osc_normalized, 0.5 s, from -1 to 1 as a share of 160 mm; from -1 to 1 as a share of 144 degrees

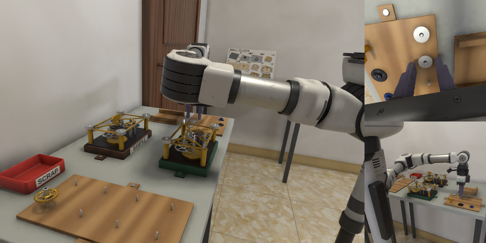R 648 -283 38, 1 0 -100, 100 9 1, 32. Base. Camera 470 513 294, 25 -91 -33, -96 -29 6

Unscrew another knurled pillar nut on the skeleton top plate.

[-0.011, 0.430, 0.292, 0.001, 0.001, -0.172, 0.42, 0.000, 0.000, 0.000]
